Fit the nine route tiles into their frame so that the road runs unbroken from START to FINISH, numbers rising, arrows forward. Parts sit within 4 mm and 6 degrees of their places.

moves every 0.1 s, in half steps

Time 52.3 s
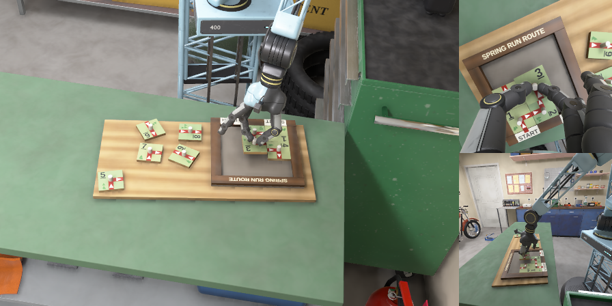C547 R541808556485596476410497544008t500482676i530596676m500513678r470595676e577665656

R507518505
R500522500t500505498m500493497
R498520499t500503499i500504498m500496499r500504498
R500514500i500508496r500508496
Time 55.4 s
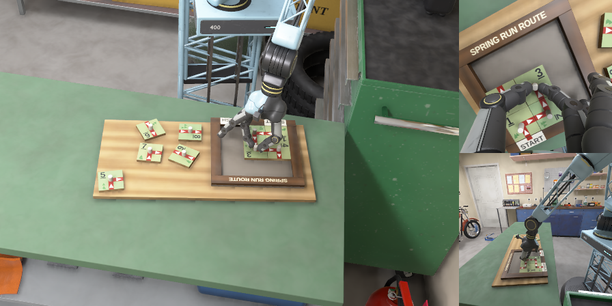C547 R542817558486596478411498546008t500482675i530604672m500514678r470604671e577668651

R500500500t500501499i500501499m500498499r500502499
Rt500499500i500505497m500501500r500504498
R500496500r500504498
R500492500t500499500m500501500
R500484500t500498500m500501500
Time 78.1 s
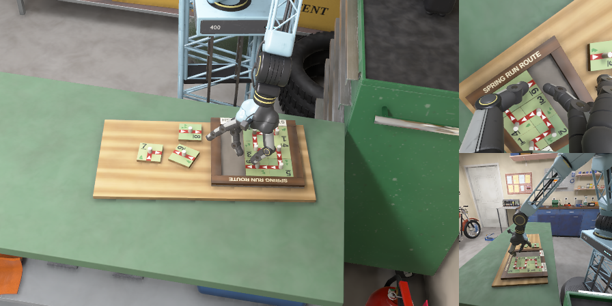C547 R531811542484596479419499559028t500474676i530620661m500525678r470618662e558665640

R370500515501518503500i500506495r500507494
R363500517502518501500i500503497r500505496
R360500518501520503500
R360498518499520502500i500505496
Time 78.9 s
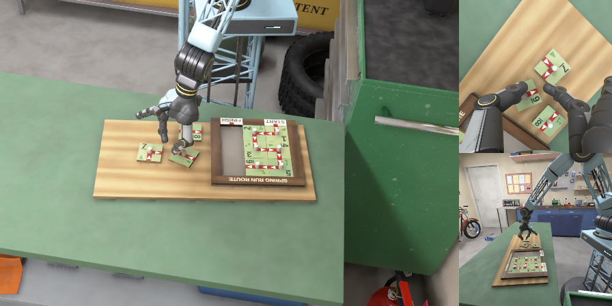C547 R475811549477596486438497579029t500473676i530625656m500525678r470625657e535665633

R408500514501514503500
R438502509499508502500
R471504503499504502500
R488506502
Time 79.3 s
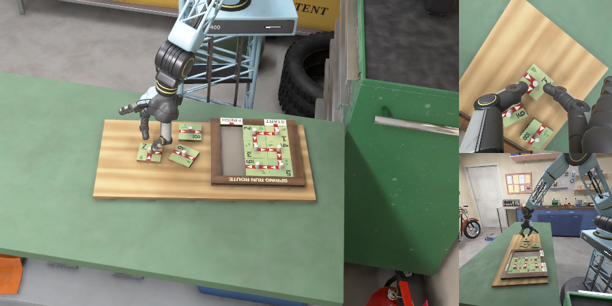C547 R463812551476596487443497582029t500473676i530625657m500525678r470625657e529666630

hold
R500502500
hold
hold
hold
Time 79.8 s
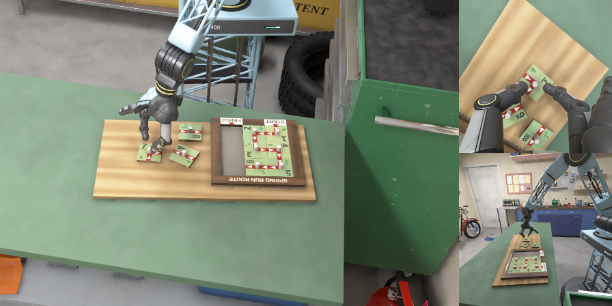C547 R463812551475596487443496582029t500473676i530625657m500525678r470625657e530666629

hold
hold
R500510500500502500500t500504500m500496500
R500518500t500505500m500495500
R499526497t500505500m500495500
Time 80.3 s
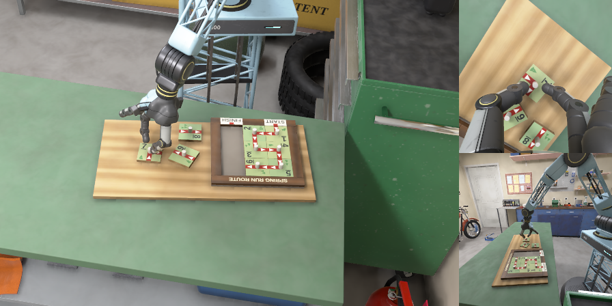C547 R463815550475596487443496582023t500476676i530625657m500522678r470625657e530667628

R499528497t500505500m500495500
R500524500t500505500m500495500
R502516501t500505500m500495500
Rt500505500m500495500
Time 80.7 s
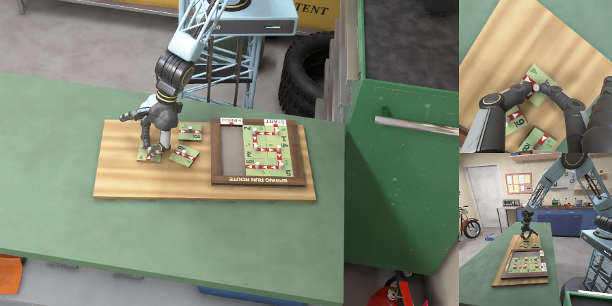C547 R463819550475596487443497582013t500481676i530625657m500517678r470625657e529670625

Rt500505500m500499500
Rt500505500
Rt500505500m500500499
Rt500501499i500499501m500494498r500499501
Rt500503498i500495504m500489496r500495505
R499502502t500504498i500493506m500487496r500493506
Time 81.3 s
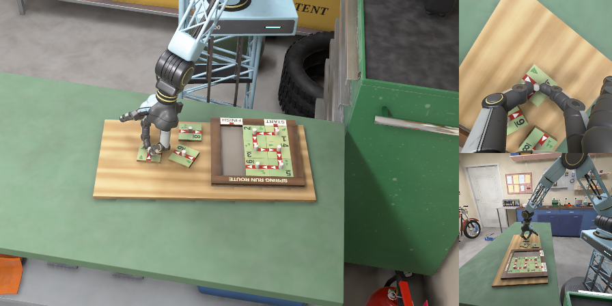C547 R463819550476596487443497582009t500484676i530624658m500517678r470624658e529669625

R499500502i500493506m500489496r500493506
R500496500i500492506r500492506
R500492500i500492506m500491497r500492506
R500482500t500503499i500492506m500494498r500492506
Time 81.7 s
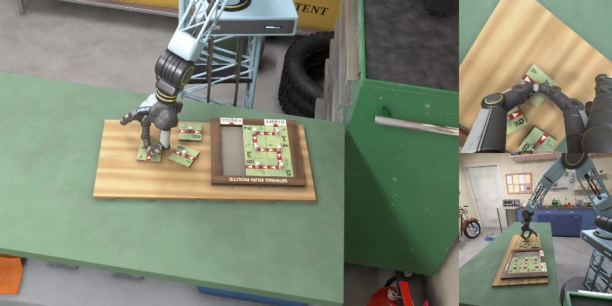C547 R463818550476596487443497582008t500484676i530616664m500515678r470616665e529669626

R503470499500498500500t500502499i500492505m500496499r500493504
R514460497502490501500i500496502r500498501
R529458497503478499500i500500499r500501499
R551466493503460499500t500503499i500501499r500501499
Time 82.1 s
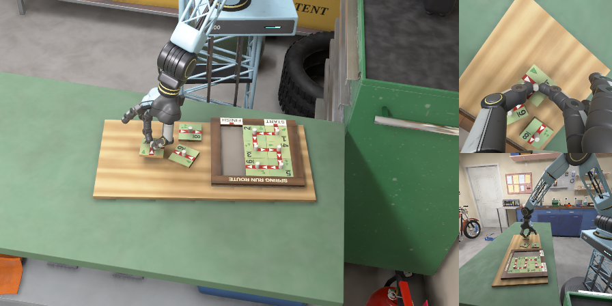C547 R466811550477596486437496578009t500483676i530608669m500516678r470609669e530665631

R568476492502446501500
R582488486504436502500t500504499m500494498r500498501
R589494485504432502500t500504498i500498502m500493497r500497502
R589498485504430500500t500505498i500495503m500492497r500495503
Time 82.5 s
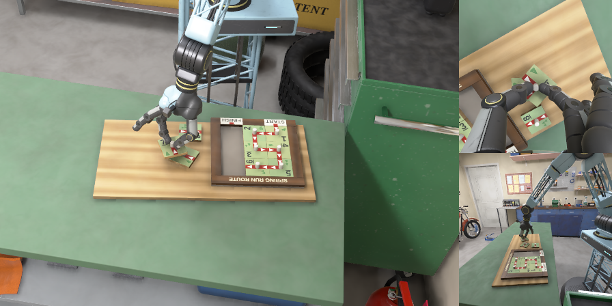C547 R482808547483596480410494544009t500484676i530608669m500516678r470608669e527660638

R590498487502430501500i500493504m500491497r500493504
R590500487502430501500t500506498i500494504r500493504
R590500486504430502500i500493504r500493504
R589500483504430502500i500494503r500494503
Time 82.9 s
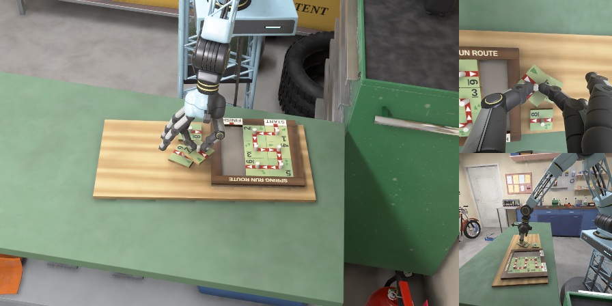C547 R499808544492597476400492501008t500484676i530602673m500515678r470602673e523658641

R590500486502430501500i500497501r500495502e468500500
R585500488500434500500i500497501e467502497
R577500487499440502500e473504493
R559502488499454502500i500497501r500499501
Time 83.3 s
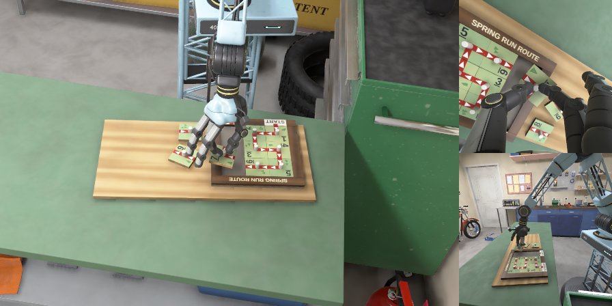C547 R519808541503597476414490450008t500484676i530597675m500515678r470595676e518658640

R540504493500468500500
R519510497501484498500
R507516499501494498500
R503520499t500505498i500501500m500493497
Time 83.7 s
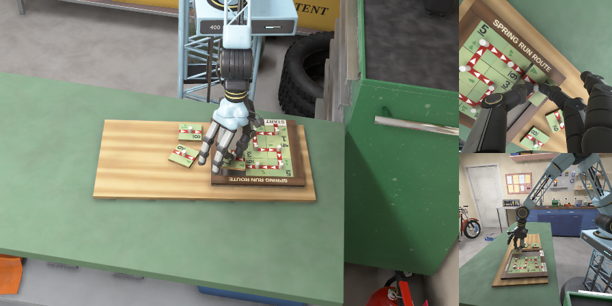C547 R525810540506597477423490437008t500484676i530595676m500515678r470595677e516659638

R500518500t500503499i500505498m500495498r500504498
R499512502i500509496m500496498r500509495
R499508502i500510495r500511494
Ri500509495r500510494
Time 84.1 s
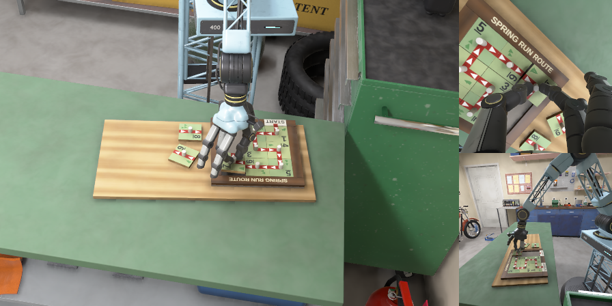C547 R525813540506597477423490437009t500484676i530602673m500516678r470602673e516661636

Rt500502499i500507496r500507496
hold
hold
Rt500503499i500502499m500495499r500502499
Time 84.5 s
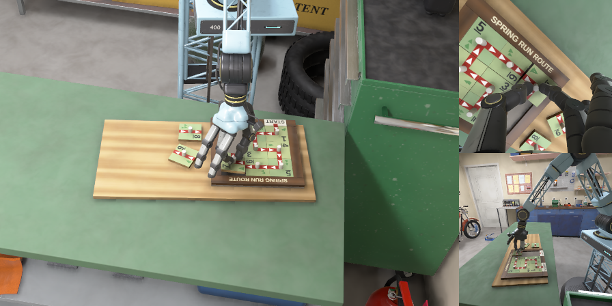C547 R525813540506597477423490437009t500483676i530609669m500516678r470609669e516661636

hold
hold
R500504500503498499500
R500508500504496500500i500501499
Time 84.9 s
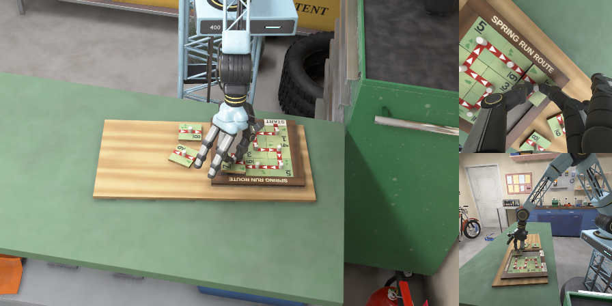C547 R525813540507597478423491436009t500483676i530610668m500516678r470610668e515661636

R500512500503496499500
R501510498
R502508501
R504506500501500498500
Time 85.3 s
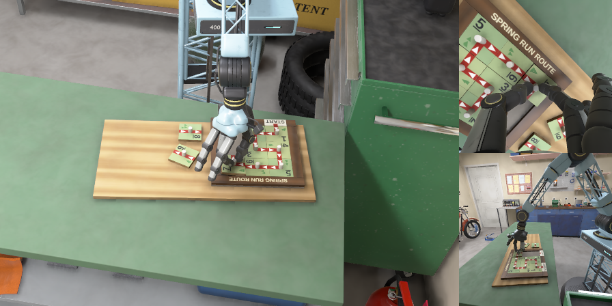C547 R525815540508597479424492435009t500483676i530611667m500516678r470610668e515662634

R504508502501500492500
R496508500501500487500
R492508499501500487500
R495508496500500489500
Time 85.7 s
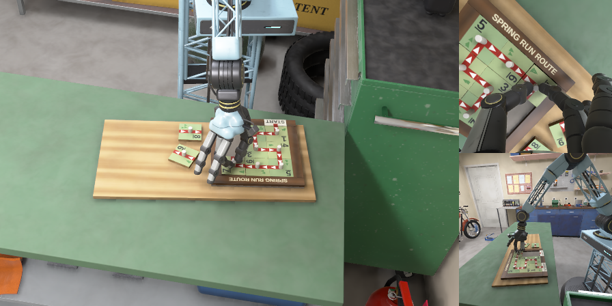C547 R525817539515597479424498435009t500484676i530611667m500516679r470610668e508664633

R500506496
R499506497
hold
Ri500499501
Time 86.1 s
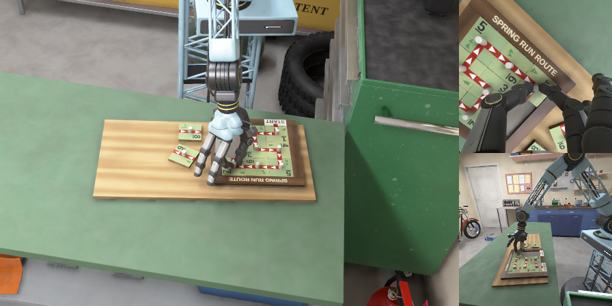C547 R525817539516596479424499435009t500484676i530611667m500516678r470610668e506665632

Rt500504499i500497502m500494498r500498501
Ri500496502r500497502
Rt500505498i500496502m500493497r500495503
Ri500495503m500492497r500494504
Ri500495503m500494498r500496502
R500500500t500501500i500499500m500498500r500501499
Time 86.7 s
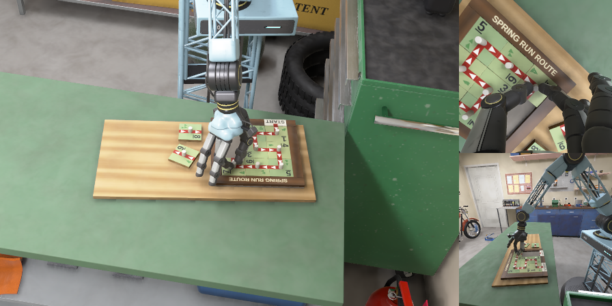C547 R525818539517596479424499435008t500484675i530605671m500515678r470604672e505665632

R500498500t500499500i500503498m500501500r500504497
R500496500
R500494500t500499500m500501500
R500484500t500499500m500501500r500501500
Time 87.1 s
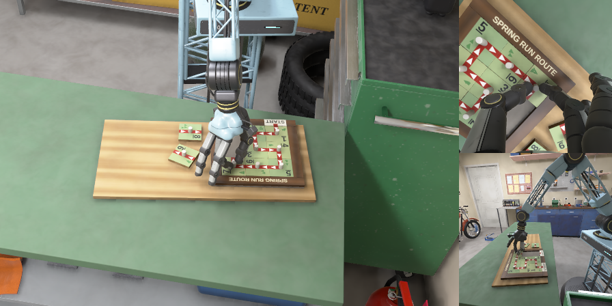C547 R525817539516596479424499435011t500482676i530607670m500517679r470608669e506664632

R497476501500502500500t500496500m500503500
R492474510500510500500t500493500i500506496m500506500r500505497
R483478521500522500500t500491500i500511492m500508500r500510493
R468486534500540500500i500512491r500512491
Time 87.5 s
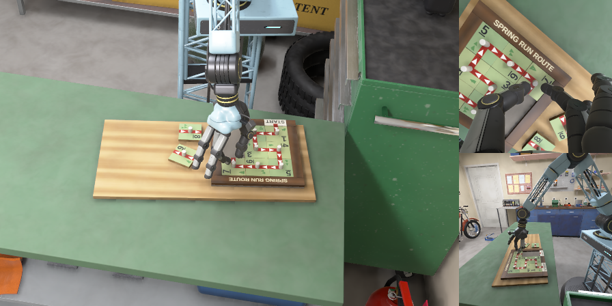C547 R523812541515596478419499441022t500477676i530612666m500522679r470612667e507661637

R457494547499554502500i500510492r500511492
R450498557499562502500i500507495m500501499r500507494
R447498560499568502500r500504496
R444498561499570502500i500503498r500502498
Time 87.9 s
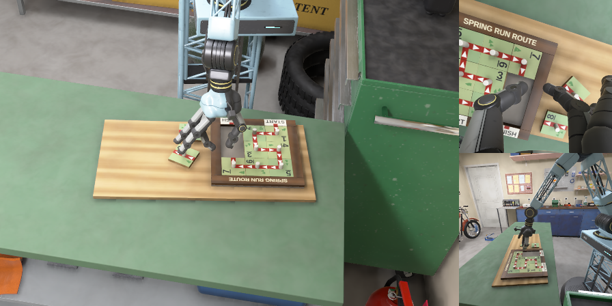C547 R513811552504596473402499480029t500473676i530623658m500525678r470621660e516655645

R445500559501568503500
R448500558501566503500i500501499r500503497
R448502557501564503500r500505496
R449502555501562503500
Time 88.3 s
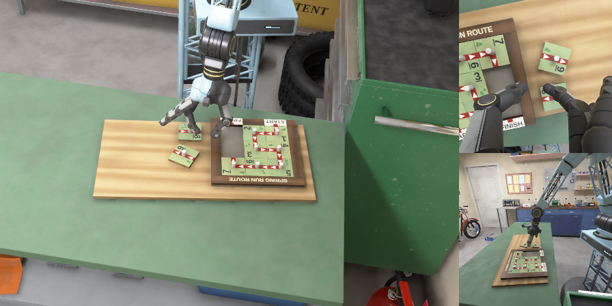C547 R502811564491596475404498527029t500473676i530624657m500525678r470620661e527652650

R450500553501562503500
R458502543501552503500
R470504531502536501500
R483506515504520502500
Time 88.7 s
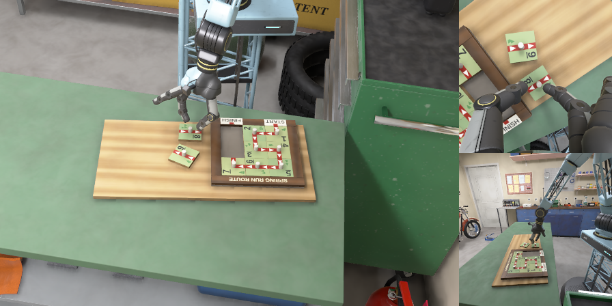C547 R493811573482596480420498560029t500473676i530625657m500525678r470623658e536652652

R491508505
R499506502501502503500
hold
R499502502
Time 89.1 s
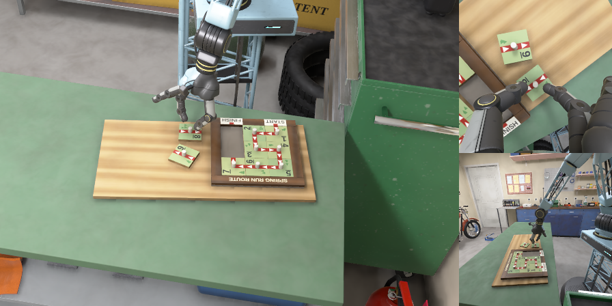C547 R492812574481596481422497563029t500473676i530625657m500525678r470623658e538653651

hold
hold
hold
hold
R501508498t500501500r500501499
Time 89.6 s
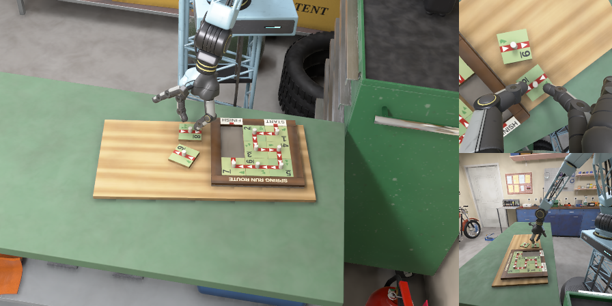C547 R492813574480596481422496563029t500473676i530625657m500525678r470623658e538654650

R499516497t500504500m500497500
R499524497t500505500m500496500
R498526499t500505500m500496500r500502498
R499522502t500505500m500496500
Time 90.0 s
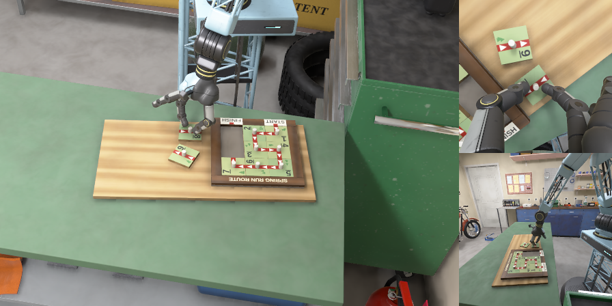C547 R492818574480596481422496563021t500477676i530625657m500522678r470622659e537656647

R500514500t500505500m500496500
Rt500505500m500496500
Rt500505500m500496500
Rt500505500m500496500
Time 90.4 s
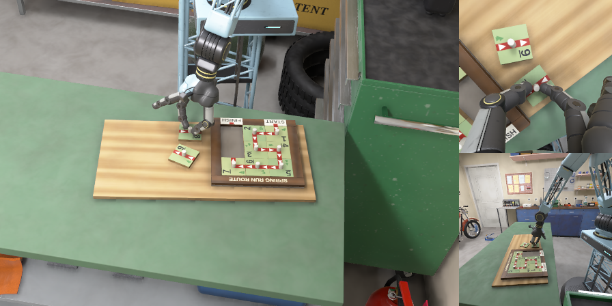C547 R492819574481596481422497563012t500482676i530625657m500518678r470622660e537656645

Rt500505500m500501500
Rt500505500m500501500
R499500502t500501499m500497499
R499500502t500503498i500495504m500491497r500500499
R500498500t500503498i500493506m500488496r500495504
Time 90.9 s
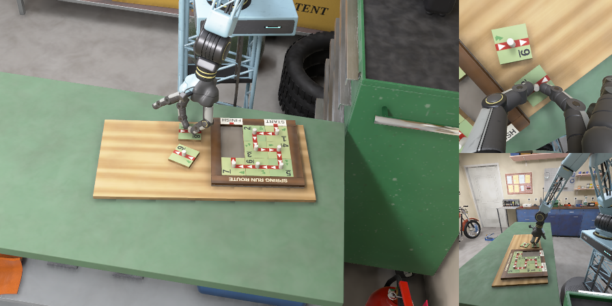C547 R492819574481596481422497563009t500485676i530622659m500517678r470620661e537656645

R500496500t500504498i500493506m500490497r500492506
R500492500t500505498i500492506r500493505
R500480500i500492506r500495503
R501470498501498498500i500492506m500492497r500499501
